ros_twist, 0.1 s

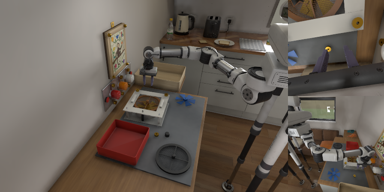R 850 -152 126, 0 0 -100, 99 12 0, 40. Base. Camera 487 916 798, 29 -77 -57, -94 -34 0

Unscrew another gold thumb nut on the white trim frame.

twist: {linear: {x: 0.113, y: 0.113, z: 0.011}, angular: {x: 0.05, y: -0.01, z: -2.19}}
gripper: {position: 0.040}
cmd_vel: {linear: {x: 0.000, y: 0.000}, angular: {z: 0.00}}
